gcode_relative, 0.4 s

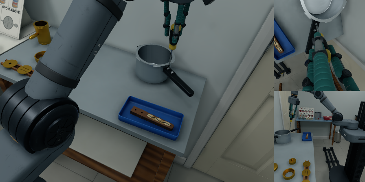R 700 -130 268, 21 -4 -98, 89 43 17, 33. Base. Camera 66 -242 592, 68 23 -69, 41 -91 10

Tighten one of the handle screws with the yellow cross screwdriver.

G91 G1 X-1.0 Y0.2 Z-9.5 A5.0 B0.2 C-22.8 S0.0
